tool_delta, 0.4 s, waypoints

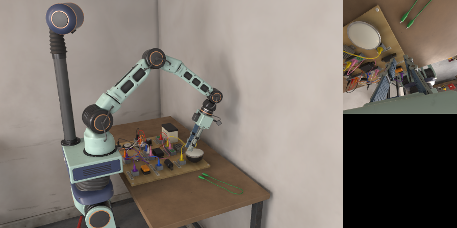R 85 716 1469, -42 90 -11, 25 0 -97, 28. Base. Camera 873, 0 35 94, 100 1 0

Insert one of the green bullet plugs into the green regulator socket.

R541533483525478540500 B500500500
